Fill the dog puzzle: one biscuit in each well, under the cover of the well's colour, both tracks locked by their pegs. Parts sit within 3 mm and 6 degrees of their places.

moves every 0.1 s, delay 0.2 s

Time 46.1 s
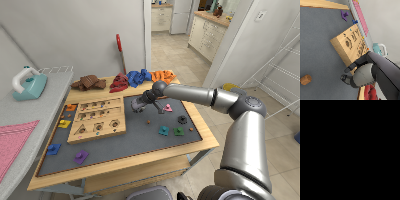C547 R474619340492596527402497481000t513528604i514545604m505537557r492535551e566567305 E488547

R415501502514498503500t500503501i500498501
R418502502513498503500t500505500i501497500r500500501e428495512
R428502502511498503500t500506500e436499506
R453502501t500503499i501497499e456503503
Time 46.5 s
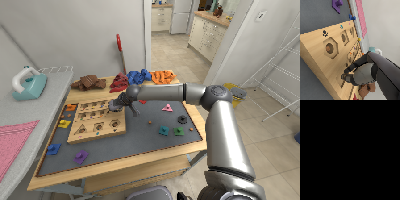C547 R446619342488590541402497478000t513532605i514544606m505536563r492533555e543564312 E488547

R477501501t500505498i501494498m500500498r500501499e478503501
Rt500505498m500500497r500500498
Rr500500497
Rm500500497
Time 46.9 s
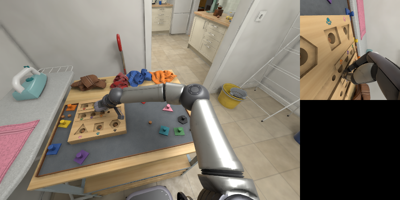C547 R434620342486588546403497477000t513534604i515543605m505536561r492534554e533565312 E488547

Rt500503499i500496499m500500499
R500499499t500496500i499504500m500500501r500500501
Rt500487500i498514500m500500503r500500503
Rt500485500i498517500m500500503
